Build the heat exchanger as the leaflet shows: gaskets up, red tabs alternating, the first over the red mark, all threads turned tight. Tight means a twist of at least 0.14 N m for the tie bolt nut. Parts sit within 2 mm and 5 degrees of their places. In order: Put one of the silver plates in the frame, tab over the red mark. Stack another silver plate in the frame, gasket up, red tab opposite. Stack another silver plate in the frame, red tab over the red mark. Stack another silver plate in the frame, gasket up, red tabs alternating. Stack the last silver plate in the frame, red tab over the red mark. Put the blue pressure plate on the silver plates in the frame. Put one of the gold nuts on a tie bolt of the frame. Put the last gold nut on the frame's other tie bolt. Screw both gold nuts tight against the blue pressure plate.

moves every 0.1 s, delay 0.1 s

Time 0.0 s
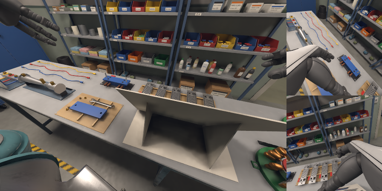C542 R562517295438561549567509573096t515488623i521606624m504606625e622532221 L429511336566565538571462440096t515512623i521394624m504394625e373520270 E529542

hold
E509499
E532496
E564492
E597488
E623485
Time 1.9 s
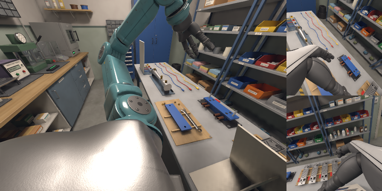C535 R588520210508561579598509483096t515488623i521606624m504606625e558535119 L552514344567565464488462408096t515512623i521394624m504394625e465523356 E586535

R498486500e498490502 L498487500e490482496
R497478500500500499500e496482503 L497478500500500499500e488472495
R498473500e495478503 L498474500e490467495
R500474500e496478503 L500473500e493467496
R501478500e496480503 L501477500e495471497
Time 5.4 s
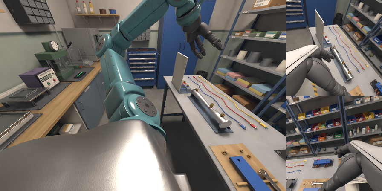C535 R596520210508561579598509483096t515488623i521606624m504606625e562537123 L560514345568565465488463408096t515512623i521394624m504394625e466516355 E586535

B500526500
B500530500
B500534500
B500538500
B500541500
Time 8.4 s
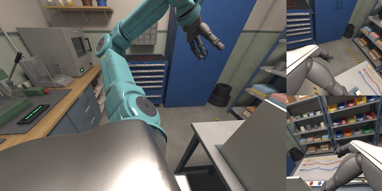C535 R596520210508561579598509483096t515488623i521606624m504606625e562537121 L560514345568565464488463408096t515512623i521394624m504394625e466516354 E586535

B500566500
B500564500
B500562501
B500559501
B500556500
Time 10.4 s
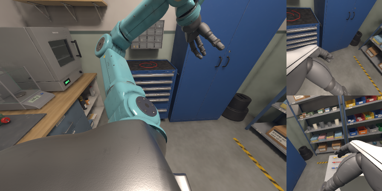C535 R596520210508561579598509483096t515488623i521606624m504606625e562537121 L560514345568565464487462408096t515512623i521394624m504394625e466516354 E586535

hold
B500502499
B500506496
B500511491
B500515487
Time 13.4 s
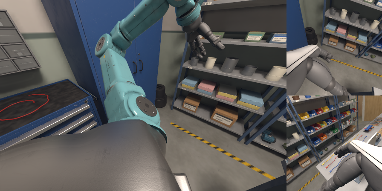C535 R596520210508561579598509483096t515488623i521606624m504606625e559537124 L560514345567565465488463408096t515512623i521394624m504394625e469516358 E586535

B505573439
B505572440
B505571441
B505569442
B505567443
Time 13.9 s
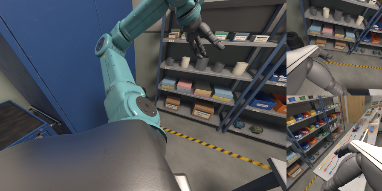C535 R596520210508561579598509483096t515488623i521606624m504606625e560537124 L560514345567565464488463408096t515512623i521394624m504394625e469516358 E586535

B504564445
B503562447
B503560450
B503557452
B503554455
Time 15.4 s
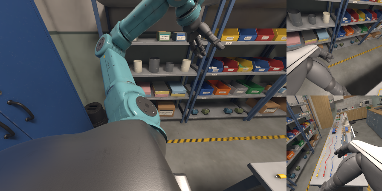C535 R596520210508561579598509483096t515488623i521606624m504606625e562537121 L560514345568565464488462408096t515512623i521394624m504394625e466516354 E586535

B500510492
B500506495
hold
B500503497
B500508494
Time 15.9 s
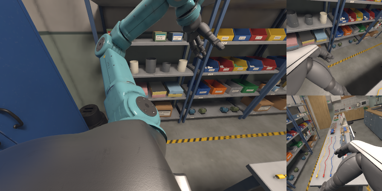C535 R596520210508561579598509483096t515488623i521606624m504606625e562537121 L560514345568565464488462408096t515512623i521394624m504394625e466516354 E586535

B500513489
B500518485
B501522482
B501527478
B501531474
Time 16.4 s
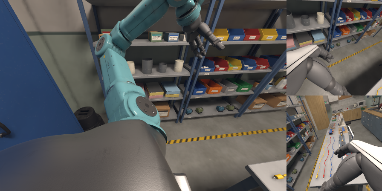C535 R596520210508561579598509483096t515488623i521606624m504606625e562537122 L560514345568565465488463408096t515512623i521394624m504394625e466516354 E586535

B501535471
B501538468
B501542465
B501546461
B502550458
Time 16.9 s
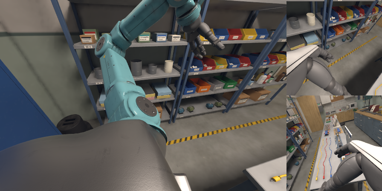C535 R596520210508561579598509483096t515488623i521606624m504606625e562537122 L560514345568565465488463408096t515512623i521394624m504394625e466516354 E586535

B502553456
B502556454
B503559451
B503562448
B503564446
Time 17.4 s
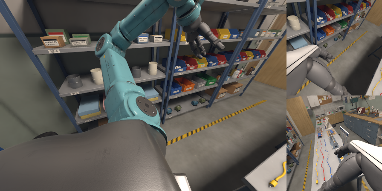C535 R596520210508561579598509483096t515488623i521606624m504606625e562537122 L560514345568565465488463408096t515512623i521394624m504394625e467516354 E586535

B504566444
B504568443
B504570441
B504572440
B504573439
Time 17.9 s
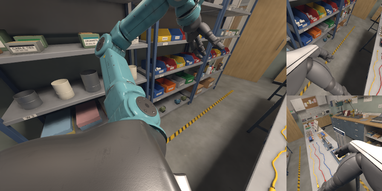C535 R596520210508561579598509483096t515488623i521606624m504606625e562537122 L560514345567565465488463408096t515512623i521394624m504394625e466516354 E586535

B504574439
B504574438
B504574437
B504575437
B504575438
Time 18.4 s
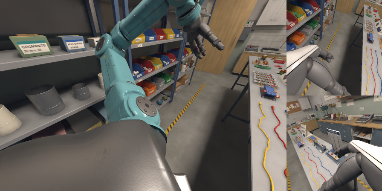C535 R596520210508561579598509483096t515488623i521606624m504606625e562537121 L560514345567565464488463408096t515512623i521394624m504394625e466516354 E586535

B504574438
B505573439
B504572440
B504571441
B504569442
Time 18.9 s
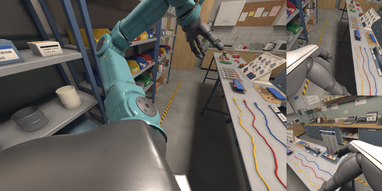C535 R596520210508561579598509483096t515488623i521606624m504606625e562537121 L560514345567565465488463408096t515512623i521394624m504394625e466516354 E586535

B504568443
B503566445
B503563447
B503560449
B503557452
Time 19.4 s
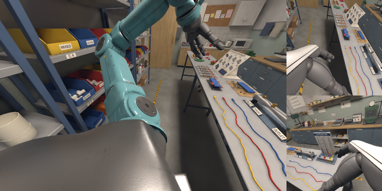C535 R596520210508561579598509483096t515488623i521606624m504606625e562537121 L560514345567565464488462408096t515512623i521394624m504394625e466516354 E586535

B502555454
B502552457
B502548460
B501544463
B501541466
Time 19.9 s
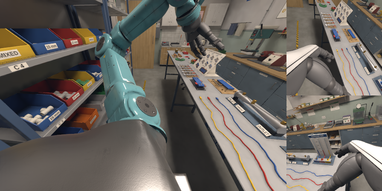C535 R596520210508561579598509483096t515488623i521606624m504606625e562537121 L560514345568565464488462408096t515512623i521394624m504394625e467516354 E586535

B501537469
B501533472
B501528476
B500524480
B500520483
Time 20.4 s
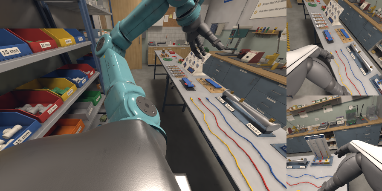C535 R596520210508561579598509483096t515488623i521606624m504606625e562537121 L560514345568565464488462408096t515512623i521394624m504394625e466516354 E586535

B500516487
B500511491
B500506495
hold
hold
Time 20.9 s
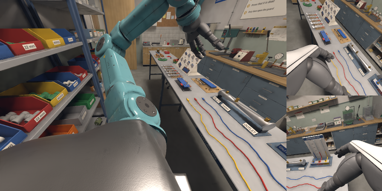C535 R596520210508561579598509483096t515488623i521606624m504606625e562537121 L560514345568565464488462408096t515512623i521394624m504394625e466516354 E586535

hold
hold
hold
B500502500
B501505500
B502510500
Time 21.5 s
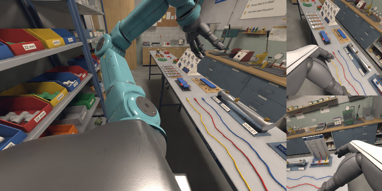C535 R596520210508561579598509483096t515488623i521606624m504606625e562537122 L560514345568565464488463408096t515512623i521394624m504394625e466516354 E586535

B502515500
B503520500
B504525500
B505529500
B505533500
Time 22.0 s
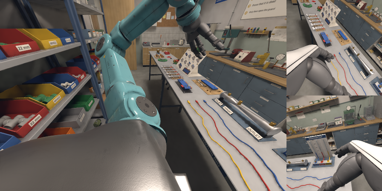C535 R596520210508561579598509483096t515488623i521606624m504606625e562537122 L560514345568565465488463408096t515512623i521394624m504394625e466516354 E586535

B506537501
B506542501
B507546500
B508549500
B508552501
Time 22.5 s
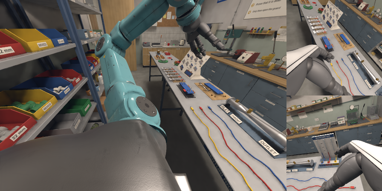C535 R596520210508561579598509483096t515488623i521606624m504606625e562537122 L560514345568565465488463408096t515512623i521394624m504394625e466516354 E586535

B509556501
B509559500
B510562500
B510564501
B510566501
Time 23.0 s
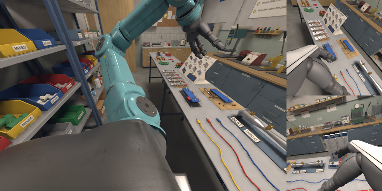C535 R596520210508561579598509483096t515488623i521606624m504606625e562537121 L560514345568565465488463408096t515512623i521394624m504394625e466516354 E586535

B511568500
B511570500
B511571501
B511572501
B512573501
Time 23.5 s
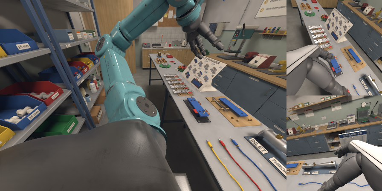C535 R596520210508561579598509483096t515488623i521606624m504606625e562537121 L560514345568565465488463408096t515512623i521394624m504394625e466516354 E586535

B512574500
B512574500
B511573501
B511572501
B511572501
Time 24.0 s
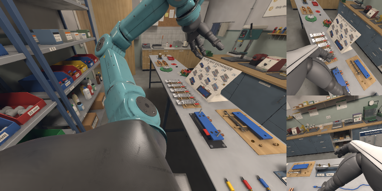C535 R596520210508561579598509483096t515488623i521606624m504606625e562537121 L560514345568565464488462408096t515512623i521394624m504394625e466516354 E586535

B511571500
B511569500
B511567501
B510566501
B510563500
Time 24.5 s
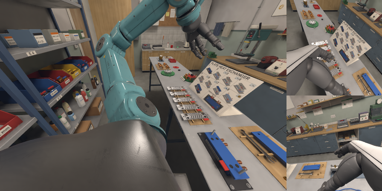C535 R596520210508561579598509483096t515488623i521606624m504606625e562537121 L560514345568565464488462408096t515512623i521394624m504394625e466516354 E586535

B510560500
B509558501
B508555501
B508551500
B508547500
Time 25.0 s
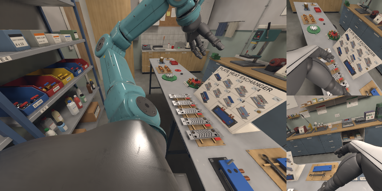C535 R596520210508561579598509483096t515488623i521606624m504606625e562537121 L560514345568565464488462408096t515512623i521394624m504394625e466516354 E586535

B507544500
B506540501
B505535501
B505531500
B504527500
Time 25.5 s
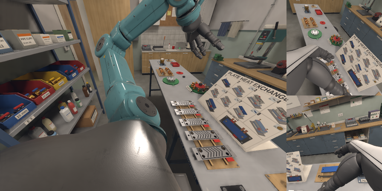C535 R596520210508561579598509483096t515488623i521606624m504606625e562537121 L560514345568565464488462408096t515512623i521394624m504394625e466516353 E586535

B504522500
B503518500
B502513500
B501508500
hold
